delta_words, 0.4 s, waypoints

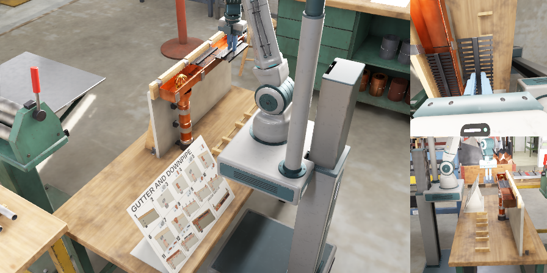R 84 783 1533, -1 100 0, 85 1 -53, 11. Base. Camera 1211, -2 64 77, 100 4 0

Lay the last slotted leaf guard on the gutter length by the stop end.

R right 12 away 172 tipaway 0 close 11 B500500500
